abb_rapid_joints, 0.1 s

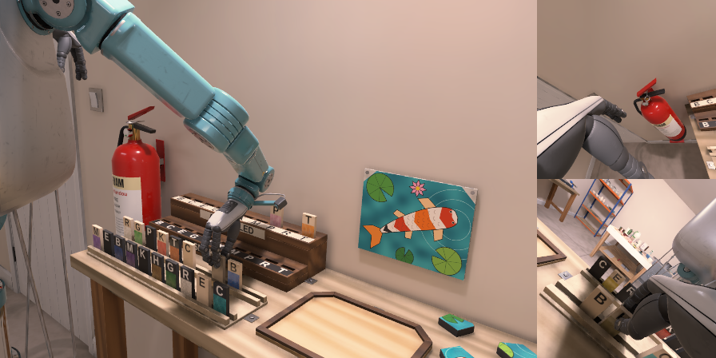R joints 14 49 -33 58 81 -103 -156, 198 -440 58, -17 12 -98, -81 56 21, 5, tips 15 36 124, 21 55 126, 4 56 125. L joints 120 9 -107 111 76 -76 105, 409 -20 442, 0 0 -100, -100 0 0, 96, tips 15 12 123, 21 -106 124, 4 -106 125. Torso joints 540. Base. Camera -699 -619 489, 96 8 -26, 9 -100 3
T_ROB_R: MoveAbsJ [14.3,48.8,-33.4,57.6,81.3,-103.2,-155.6], vmax, fine, tool0;
T_ROB_R: g_MoveTo 4.5;
T_ROB_R: Set_thumb [14.9,35.7,124.3];
T_ROB_R: Set_index [21.1,54.7,126.1];
T_ROB_R: Set_middle [3.8,55.8,125.4];
T_ROB_L: MoveAbsJ [119.9,9.2,-107.2,111.1,75.6,-75.9,104.9], vmax, fine, tool0;
T_ROB_L: g_MoveTo 96.0;
T_ROB_L: Set_thumb [15.2,12.0,123.1];
T_ROB_L: Set_index [21.2,-105.7,124.2];
T_ROB_L: Set_middle [4.1,-106.2,125.3];
Set_torso [540.0];
Set_base [0.0,0.0,0.0];

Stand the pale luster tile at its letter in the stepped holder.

T_ROB_R: MoveAbsJ [13.0,50.7,-32.3,61.5,82.7,-104.1,-153.5], vmax, fine, tool0;
T_ROB_R: g_MoveTo 0.0;
T_ROB_R: Set_thumb [16.9,53.8,117.6];
T_ROB_R: Set_index [20.1,41.7,121.0];
T_ROB_R: Set_middle [4.9,50.7,122.6];
T_ROB_L: MoveAbsJ [119.9,9.2,-107.2,111.2,75.7,-75.9,105.0], vmax, fine, tool0;
Set_base [-0.1,0.0,0.0];
